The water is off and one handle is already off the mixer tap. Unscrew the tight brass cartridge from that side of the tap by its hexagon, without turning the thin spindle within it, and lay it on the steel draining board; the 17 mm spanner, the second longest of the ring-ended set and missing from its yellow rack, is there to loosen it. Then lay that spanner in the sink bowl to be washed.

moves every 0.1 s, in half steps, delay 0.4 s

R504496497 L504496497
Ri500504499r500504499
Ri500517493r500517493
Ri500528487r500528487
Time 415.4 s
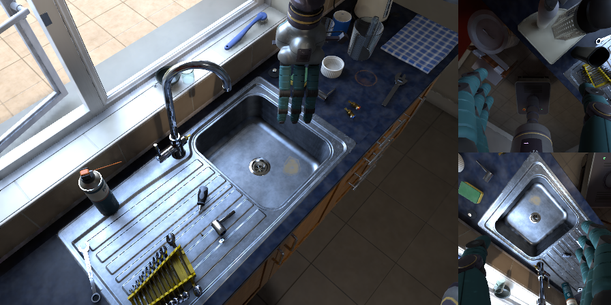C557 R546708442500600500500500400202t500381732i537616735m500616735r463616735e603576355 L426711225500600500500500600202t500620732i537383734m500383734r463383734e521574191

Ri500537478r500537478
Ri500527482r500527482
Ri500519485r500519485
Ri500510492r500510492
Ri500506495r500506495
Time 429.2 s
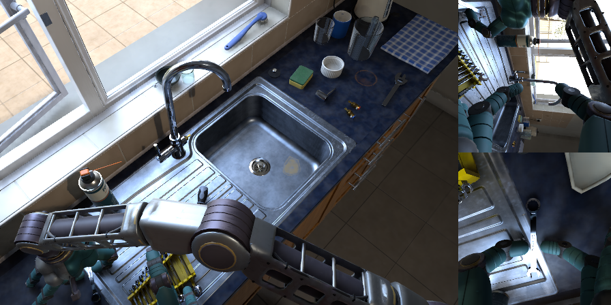C557 R390788324500600499409500459022t500473707i537661710m500524710r463664707e498671312 L457722309458512590495401511067t500559732i537336707m500464734r463336707e494704120

Rt500504501m500495500 Lt500487500
Lt500487500
Rt500503501m500500501 Lt500498499m500503499
Rt500503501m500501500 Lt500494497i500506505m500512496r500506505
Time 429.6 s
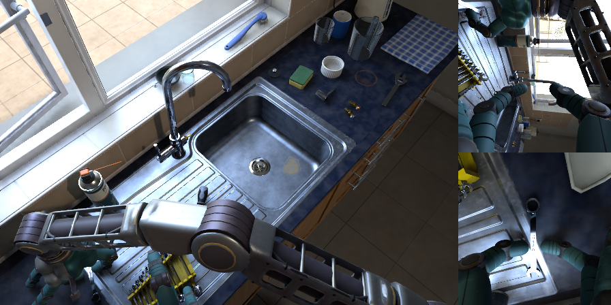C557 R390788324500600499409500459023t500473707i537661710m500524710r463664707e498671312 L457722309458512590495401511048t500547732i537336707m500471734r463336707e494704120

Lt500496500i500499500m500500501r500499500
R504502497t500503501 Lt500493499i500502502m500505499r500502502
Rt500503501 Lt500488497i500508507m500512495r500508507
Rt500498501 Lt500499501i500498499m500496501r500499499
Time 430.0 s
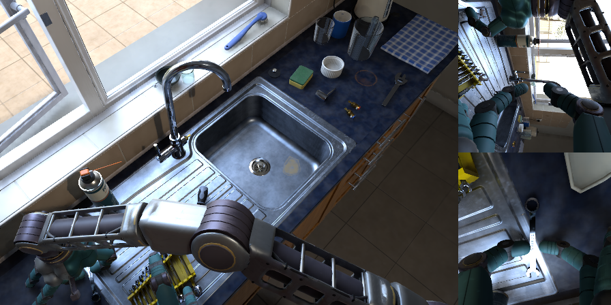C557 R390788324500600499409499459016t500477707i537660711m500521710r463664707e498671312 L457722309458512590495401511033t500534732i537336707m500473734r463336707e494704120

Rt500499500i500503497m500496498r500498502 Lm500491503
Rt500501499i500498501m500493497r500492507
Rt500501499i500494505r500490508
Rt500502499i500493506m500493497r500490508 Lr500499499
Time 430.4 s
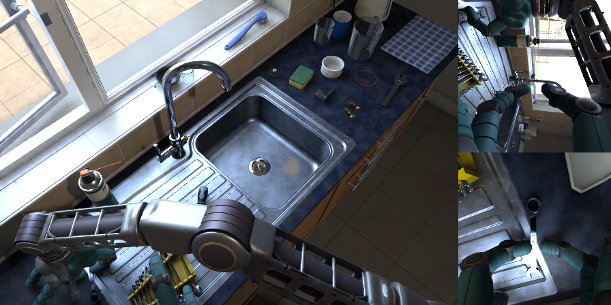C557 R390788324500600500409499459013t500481707i537660711m500522710r463664707e498671312 L457722309458512590495401511013t500526729i537342712m500485730r463342712e494704120

Rt500503499i500492506m500493497r500490508
Rt500504499i500491506m500495498r500490508
Rt500504499i500490507m500495499r500490507
Rt500504499i500490507r500490507
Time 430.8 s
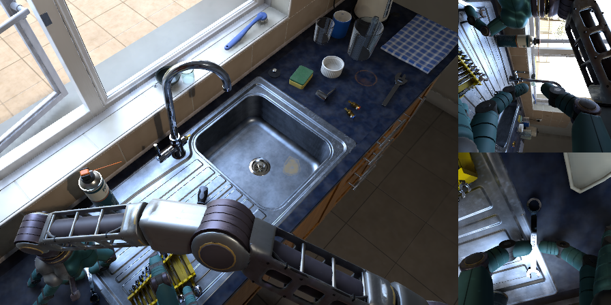C557 R390788324499600499409498459010t500480706i537655714m500519709r463657713e498670312 L457722309458512590495401511028t500529732i537336707m500473735r463336707e494704120

R507502499t500505498i500489507m500494498r500490507
R509496500t500506498i500489507m500493497r500489507
R509490500i500489507r500489507
R507486499i500489507r500490507
